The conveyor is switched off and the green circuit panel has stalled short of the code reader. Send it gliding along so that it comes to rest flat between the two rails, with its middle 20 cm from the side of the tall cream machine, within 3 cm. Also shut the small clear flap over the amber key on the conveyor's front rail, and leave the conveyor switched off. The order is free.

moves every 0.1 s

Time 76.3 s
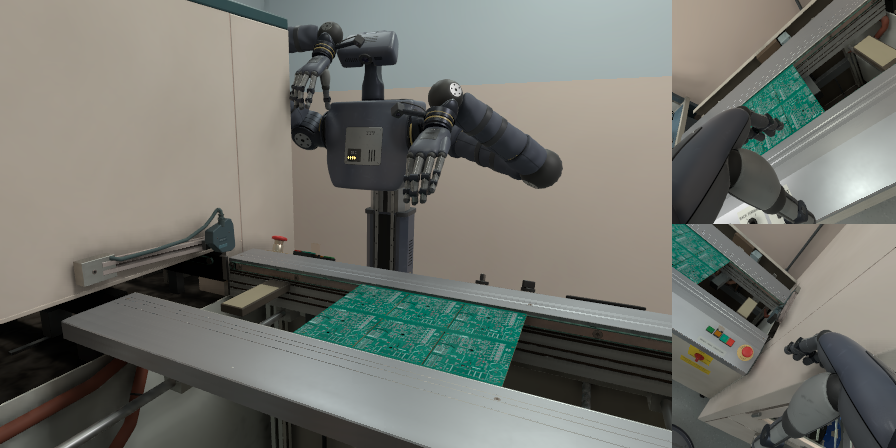C513 R487490566500600500451500413096t515488623i521606624m504606625r487607622l472604602e423449617 L542538477500600500549500587096t515512623i521394624m504394625r487393622l472396602e621530518

hold
Lt507496501i500497499m500499500
Lt537474501i501491496m500491499r500496499
Lt558443487i503475486m500478495r499487495l497496497
Lt549419467i505470479m500461483r497472485l494491493
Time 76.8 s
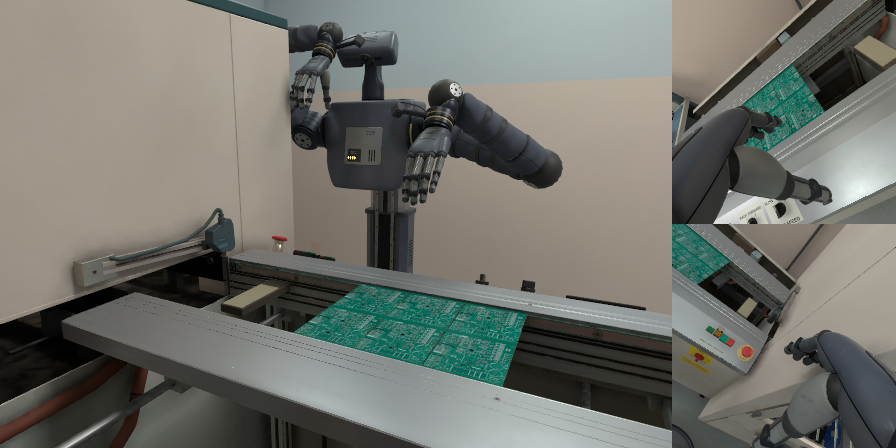C513 R487490566500600500451500413096t515488623i521606624m504606625r487607622l472604602e423449617 L542538477500600500549500587089t553487623i522385620m504383624r487388620l471395602e621530518

Lt509413453i504473478m500465479r496470480l490484486
Lt485440464l491484485
Lt480469481i501495495m500492492r498491492l494492492
Lt488490495i501498497m500499499
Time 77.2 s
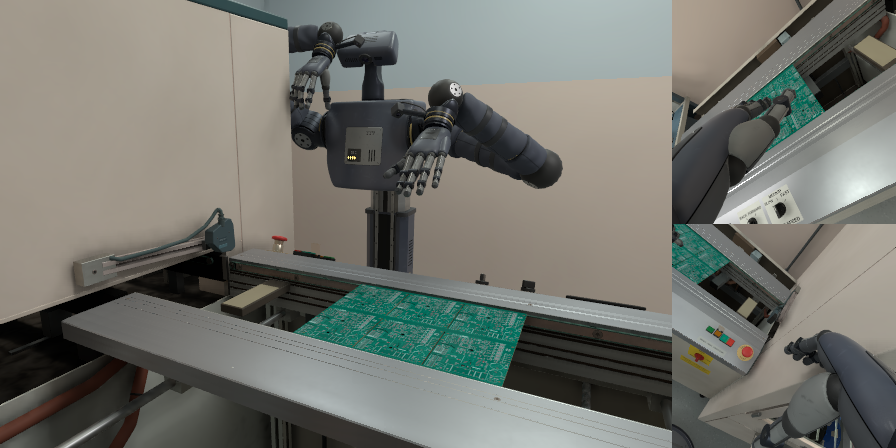C513 R487490566500600500451500413096t515488623i521606624m504606625r487607622l472604602e423449617 L542538477500600500549500587032t563401577i526361603m504348603r483358600l462381590e621530518

Lt494502505i502506505m500524517r500512510l499502501
Lt491511513i502516512m501582518r503561521l503526514
Lt484518516i503518513m501606478r506598492l512566505
Lt478518512i502519510m501579442r506585449l516577471
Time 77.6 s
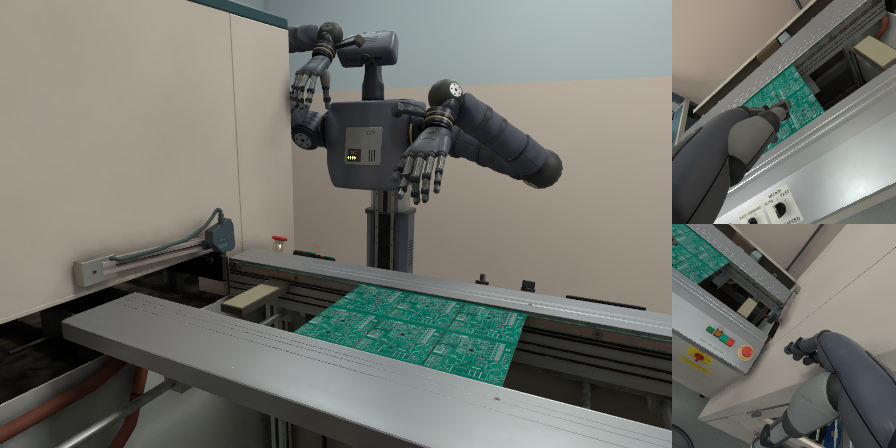C513 R487490566500600500451500413096t515488623i521606624m504606625r487607622l472604602e423449617 L542538477500600500549500587000t550409589i528379617m505430619r487421619l468414606e621530518

Lt484511505i501511504m501530446r503541440l511550452
Lt491506502i500506501r501506464
Lt498503500i500501499m500499493l503499483
Lt499502501r500500498
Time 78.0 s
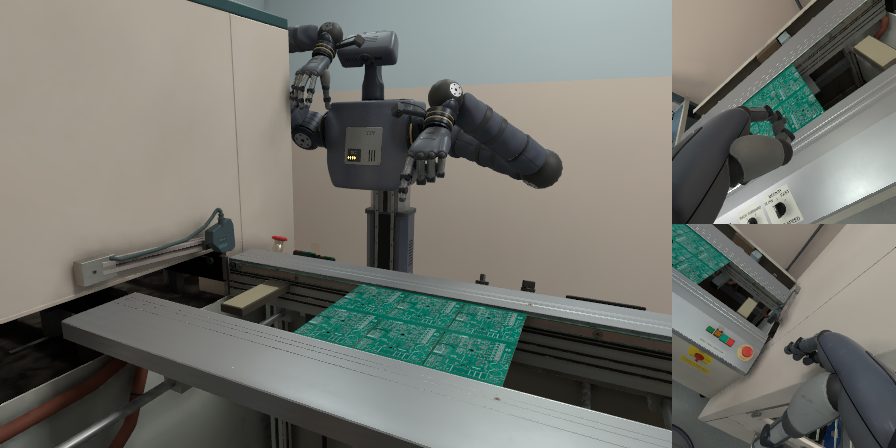C513 R487490566500600500451500413096t515488623i521606624m504606625r487607622l472604602e423449617 L542538477500600500549500587000t533420594i529391622m506460565r490462559l478464558e621530518

L504504489500498500500t500502500r500500499l500499497
L511511473500494500500t500501500
L515516463500491500500
L516518459500490500500
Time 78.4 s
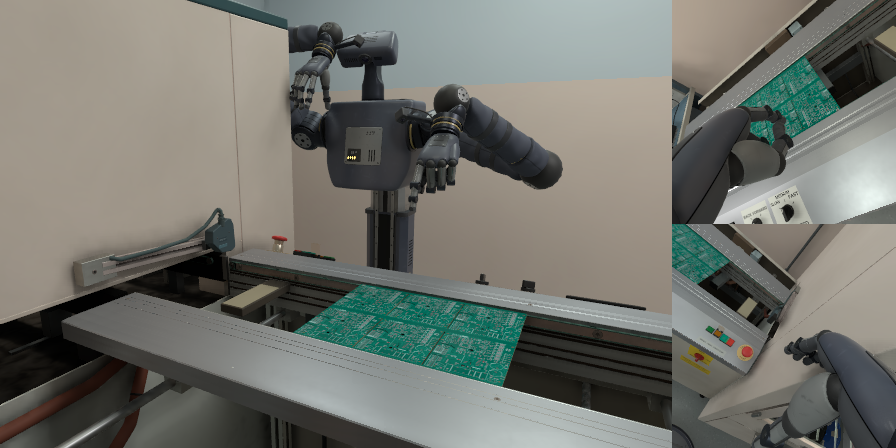C513 R487490567500600500451500413096t515488623i521606624m504606625r487607622l472604602e423449617 L546542468500600500542500591000t533422594i529391621m505460564r490462558l478463555e622531519

L516518459500490500500
L515517460499491500500
L515516460499491500500
L515516459499491500500
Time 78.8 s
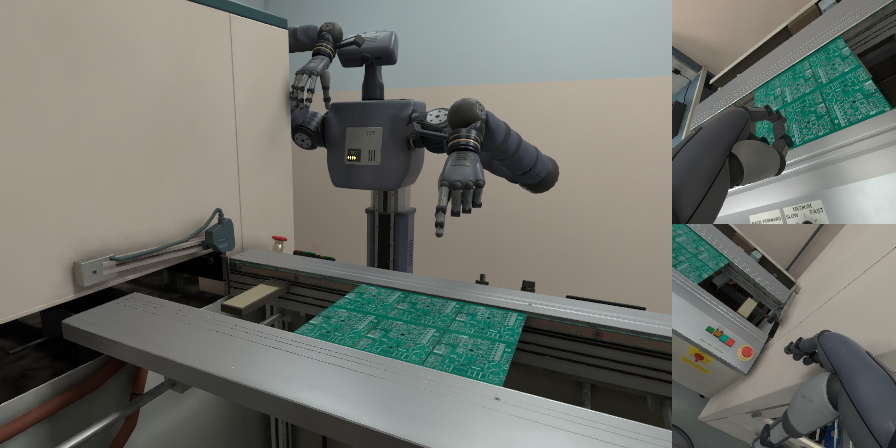C513 R487490566500600500451500413096t515488623i521606624m504606625r487607622l472604602e423449617 L553550450500600501528499596000t533422594i529391621m505460564r490462558l478463555e619533517

L515517459499491500500
L515517459499490500500
L514516459499490500500
L514516459499491500500
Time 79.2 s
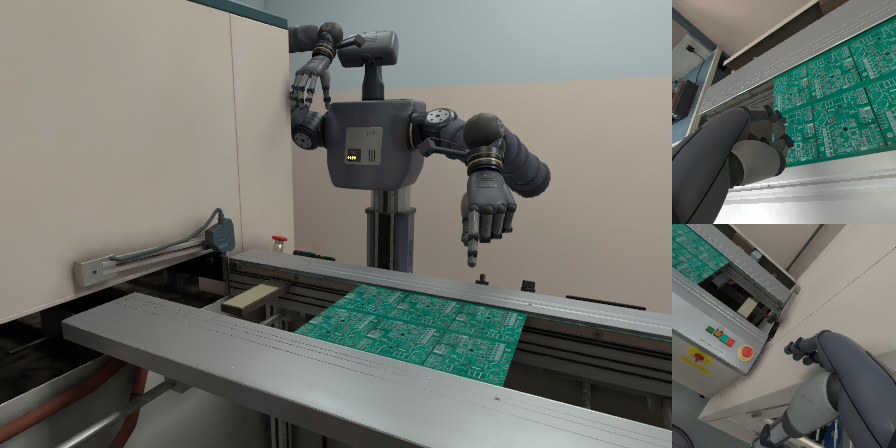C513 R487490566500600500451500413096t515488623i521606624m504606625r487607622l472604602e423449617 L559557432500600501514499599000t533422594i529391621m505460564r490462558l478463555e612535514

L514516458499491500500
L515516458499490499500
L514516457499490499500
L514516457499491500500
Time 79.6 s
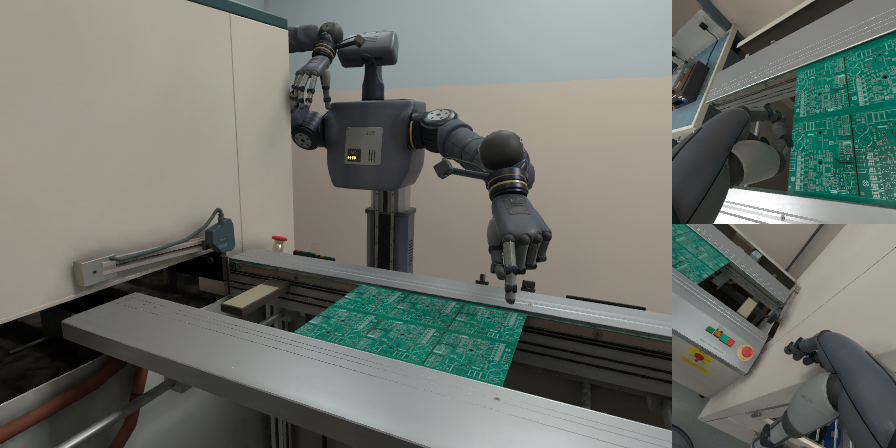C513 R487490566500600500451500413096t515488623i521606624m504606625r487607622l472604602e423449617 L566565413500600501500499600000t533422594i529391621m505460564r490462558l478463555e599533508

L510512469499493500500
L504505487
L500499497
hold
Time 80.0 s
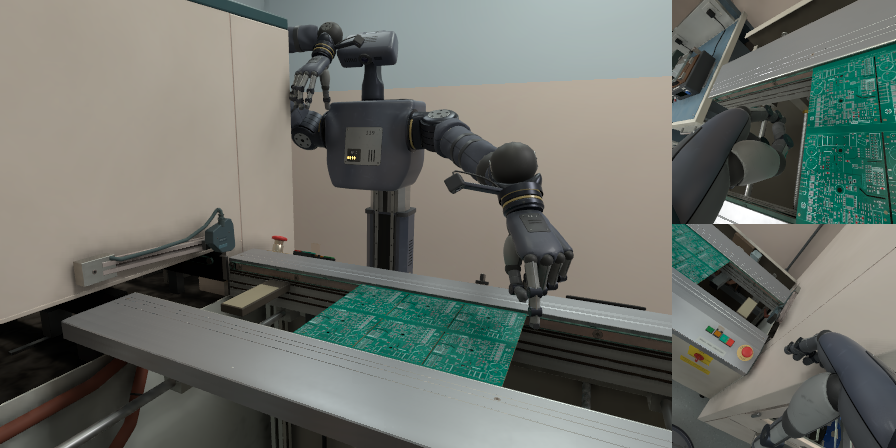C513 R487490566500600500451500413096t515488623i521606624m504606625r487607622l472604602e423449617 L569568405500600501494499600000t533422594i529391621m505460564r490462558l478463555e591530505

hold
L499515501
L498539502
L485539510500504500500
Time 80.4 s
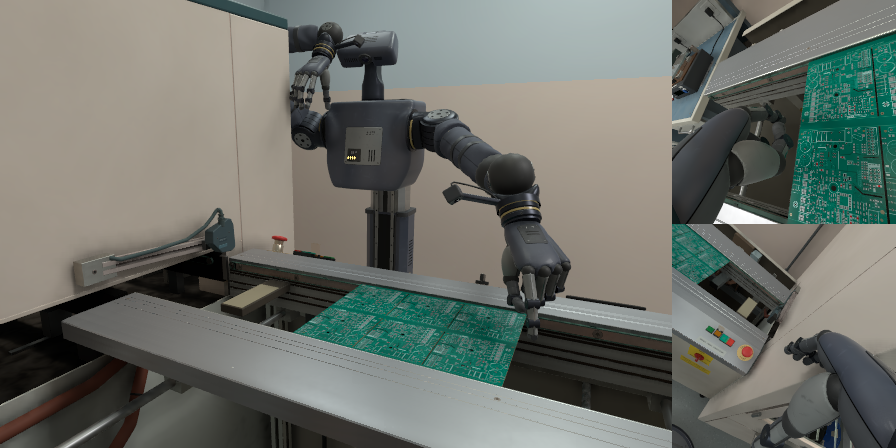C513 R487490567500600500451500413096t515488623i521606624m504606625r487607622l472604602e423449617 L568576405500600500494500600000t533422594i529391621m505460564r490462558l478463555e591534506

L465519522500511500500e510519509
L433502539499524500500e512518510
L398499557500539500500e499519508
L376490567501549500500e478513501
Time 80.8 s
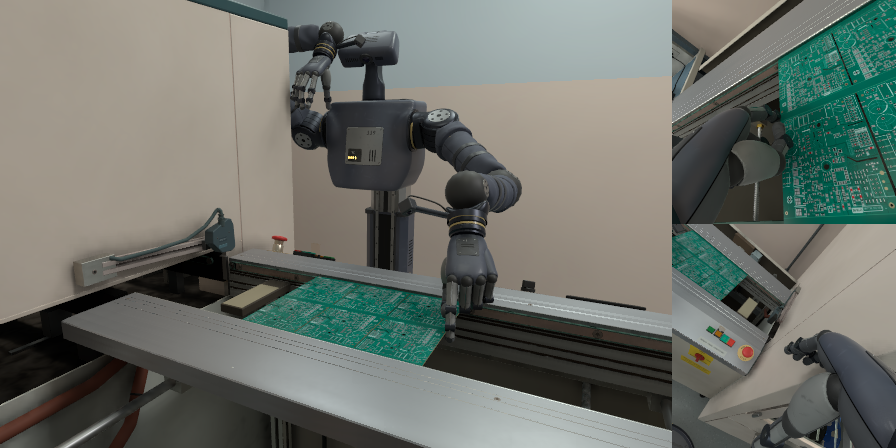C513 R487490566500600500451500413096t515488623i521606624m504606625r487607622l472604602e423449617 L541580421500600499528501596000t533422594i528389621m505460564r490462558l478463555e594542510

L366459568501554500500e454495490
L381440565501550500500i502501500e446481486
L434459561500530501500i501500500
L485488555500510501500
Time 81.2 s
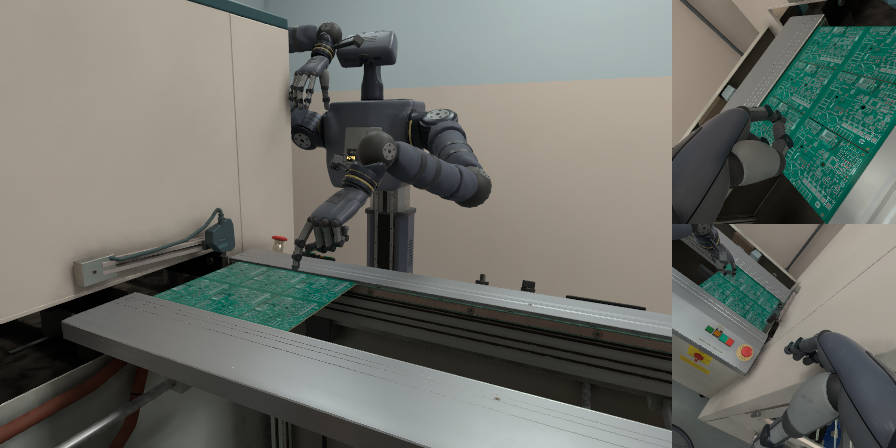C513 R486491566501600500451500413096t515488623i521606624m504606625r487607622l473604602e423449617 L494563451501600499581500558000t533422594i529391621m505460564r490462558l478463555e577540507

L508501551
L509502550
L505502551
L503502552
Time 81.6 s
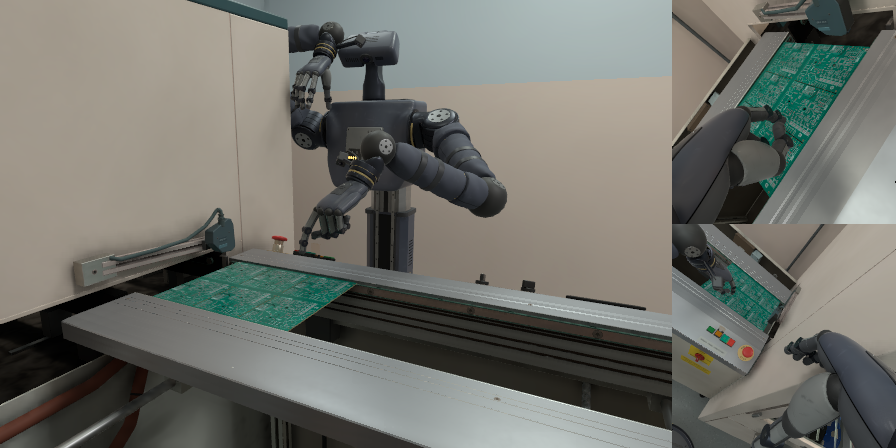C513 R487490566500600500451500413096t515488623i521606624m504606625r487607622l472604602e423449617 L497564474500600499582501557000t533422594i529391621m505460564r490462558l478463555e587546511

L504502551
L506502551
L507503551
L505503545
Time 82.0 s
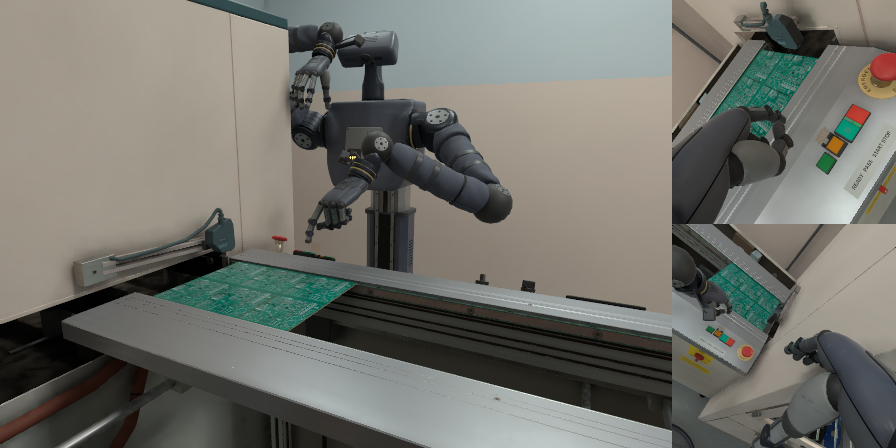C513 R487490566500600500451500413096t515488623i521606624m504606625r487607622l472604602e423449617 L499565497500600499582501557000t533422594i529391621m505460564r490462558l478463555e592551514

L502501525
hold
hold
hold
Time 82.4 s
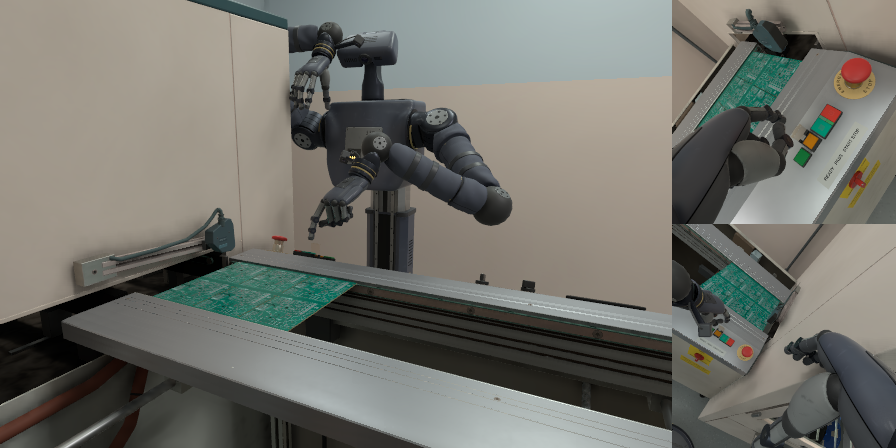C513 R486490566500600500451500413096t515488623i521606624m504606625r487607622l472604602e423449617 L500565503500600500582500558000t533422594i529391621m505460564r490462558l478463555e593552515

hold
L501509501
L501518503
L504514506
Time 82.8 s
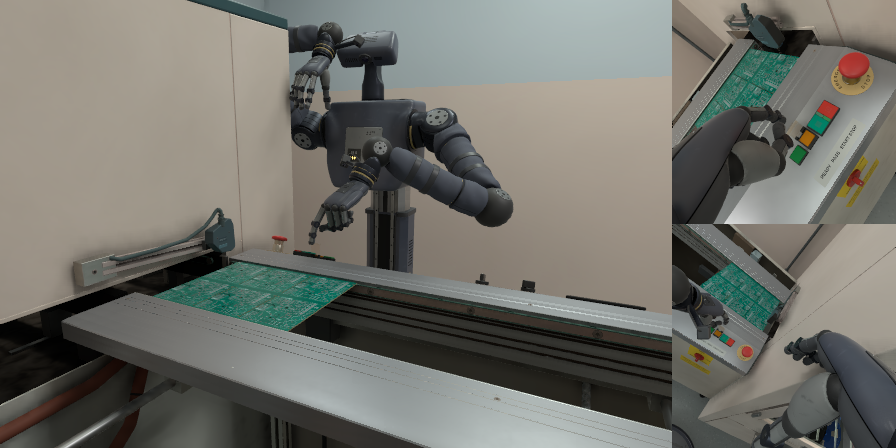C513 R487490567500600500451500413096t515488623i521606624m504606625r487607622l472604602e423449617 L500569504500600500582500558000t533422594i529391621m505460564r490462558l478463555e594553516

L507505510
L508501513
L508503515
L507507513
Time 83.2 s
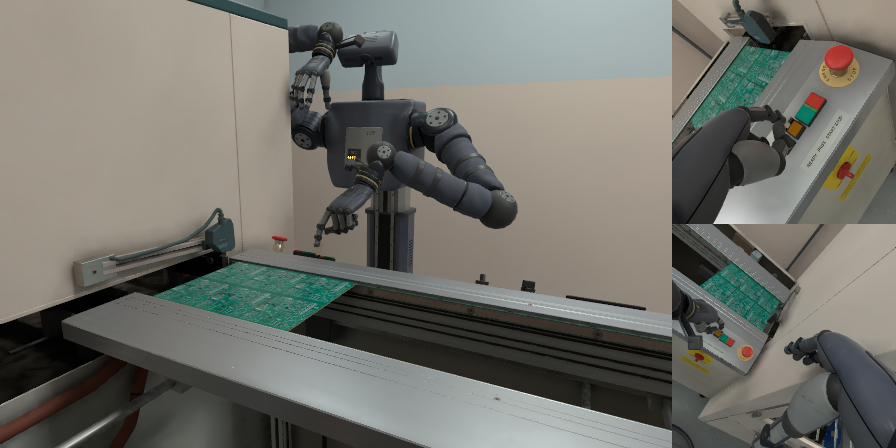C513 R487490566500600500451500413096t515488623i521606624m504606625r487607622l472604602e423449617 L503571509500600500582500558000t533422594i529390621m505460564r490462558l478463555e597555518

L505511510
L503513505
L501512501
L500508500
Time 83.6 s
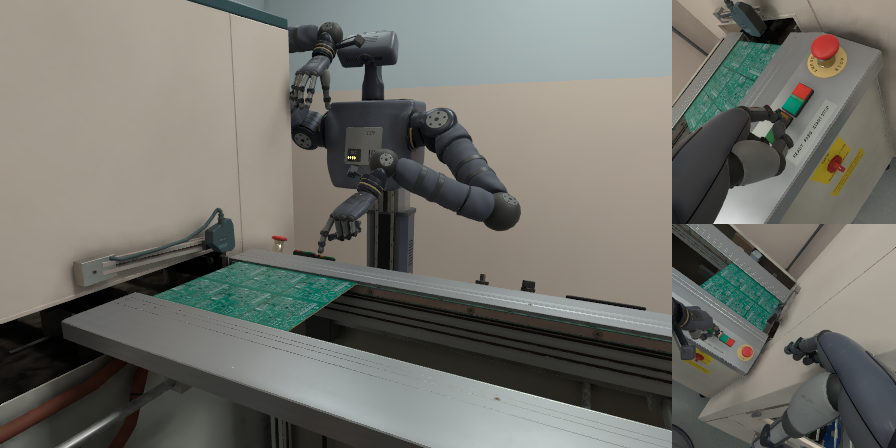C513 R487490566500600500451500413096t515488623i521606624m504606625r487607622l472604602e423449617 L505576511500600500582500558000t533422594i529390621m505460564r490462558l478463555e600557521

hold
Li500499500
hold
L500500500
L503490502
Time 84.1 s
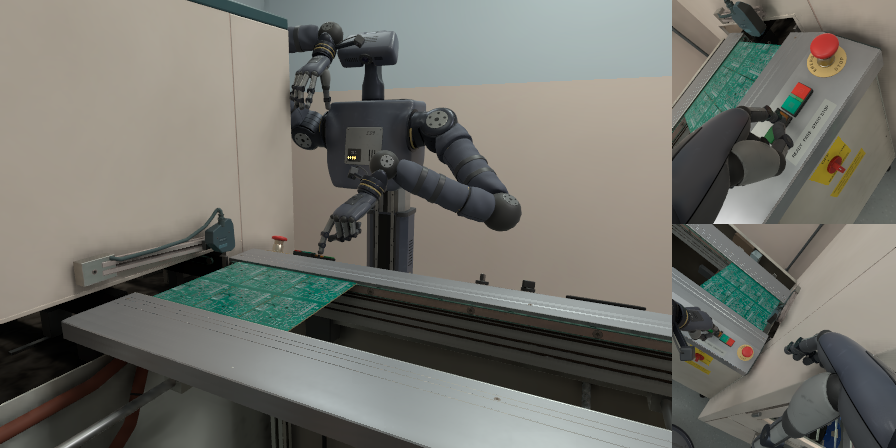C513 R487490567500600500451500413096t515488623i521606624m504606625r487607622l472604602e423449617 L505576511499600499582501558000t533422594i529390622m505460564r490462558l478463555e601557521

L507478503
L512471496e505483490
L515469488e510479490
L518469481
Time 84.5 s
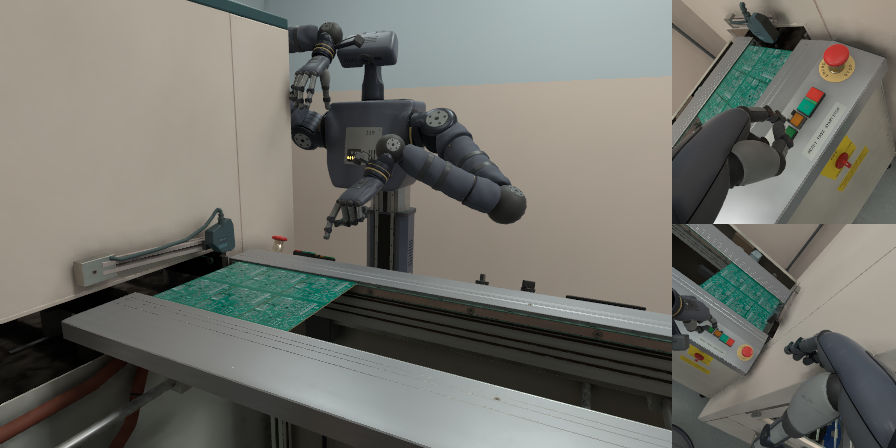C513 R487490567500600500451500413096t515488623i521606624m504606625r487607622l472604602e423449617 L509565510500600499582500558000t533422594i529390621m505460564r490462558l478463555e603550517

L519471477
L519472475
L518473477
L511483486
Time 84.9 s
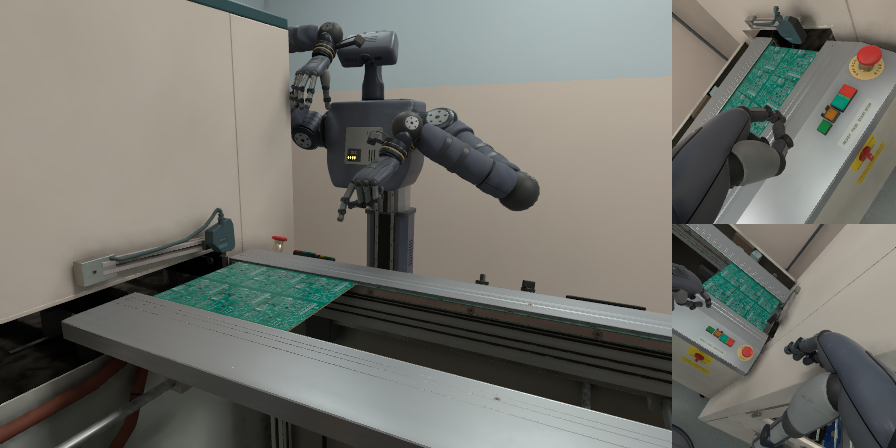C513 R487490566500600500451500413096t515488623i521606624m504606625r487607622l472604602e423449617 L518553499500600500582500558000t533422594i529390621m505460564r490462558l478463555e609542515

hold
hold
L500500500
hold
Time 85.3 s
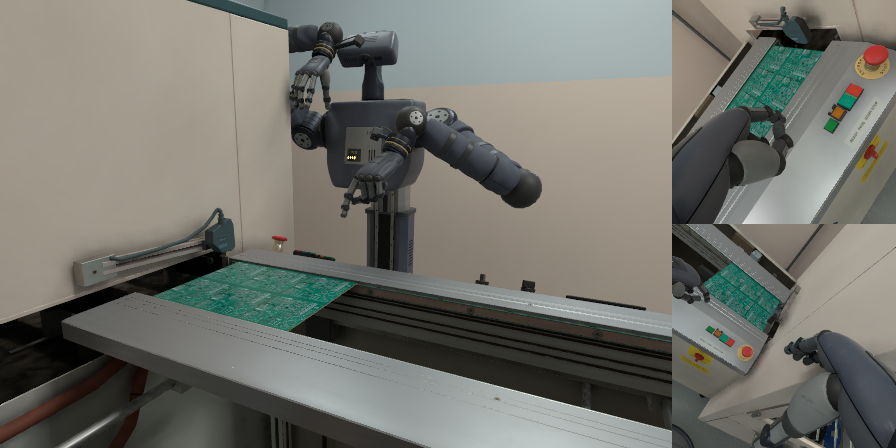C513 R487490566500600500451500413096t515488623i521606624m504606625r487607622l472604602e423449617 L518551498500600500582500558000t533422594i529390621m505460564r490462558l478463555e609541515

hold
hold
hold
hold
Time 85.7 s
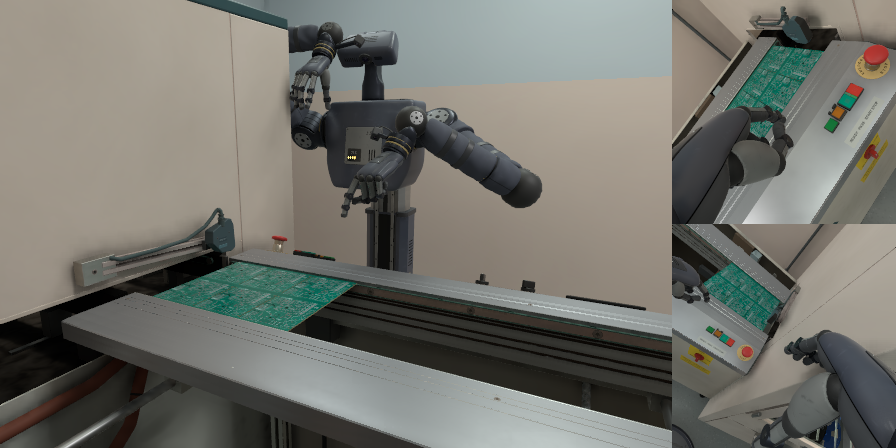C513 R487490566500600500451500413096t515488623i521606624m504606625r487607622l472604602e423449617 L519551498500600500582500558000t533422594i529390621m505460564r490462558l478463555e609541515

done
